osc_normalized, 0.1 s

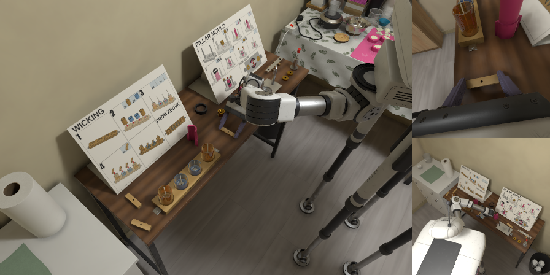R 661 27 20, 24 66 -71, 94 -34 -1, 69. Base. Camera 528 782 961, 18 -58 -79, -96 -30 0

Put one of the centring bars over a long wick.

[0.000, -0.003, 0.012, 0.000, 0.000, 0.000, -0.08, 0.000, 0.000, 0.000]
